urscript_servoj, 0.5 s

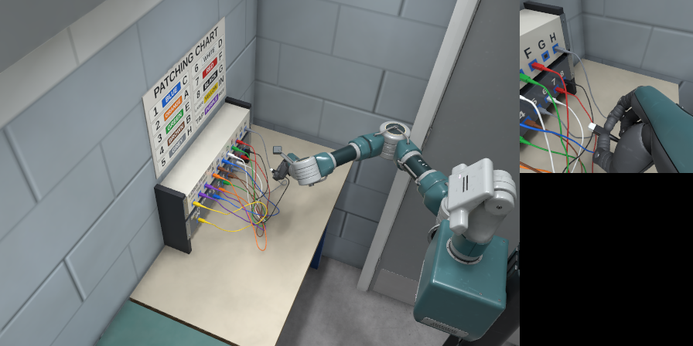R joints 83 52 -84 107 -140 103 -33, 609 -269 201, 53 4 -85, 5 -100 -1, 0, tips 20 36 106, 18 56 108, 7 45 63, -10 43 55, -22 42 50. Torso joints 675. Base. Camera 273 778 1345, 25 -65 -72, -92 -39 4
servoj([1.4551, 0.9047, -1.4649, 1.8698, -2.4442, 1.8033, -0.5823])
rq_move(255)
set_thumb([0.020, 0.036, 0.106])
set_index([0.018, 0.056, 0.108])
set_middle([0.007, 0.045, 0.063])
set_ring([-0.010, 0.043, 0.055])
set_little([-0.022, 0.042, 0.050])
set_torso([0.675])
set_base([0.000, 0.000, 0.0000])

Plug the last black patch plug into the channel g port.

servoj([1.4731, 0.9119, -1.4566, 1.7898, -2.4489, 1.7922, -0.6178])
set_thumb([0.020, 0.042, 0.103])
set_index([0.019, 0.051, 0.106])
set_ring([-0.010, 0.044, 0.055])
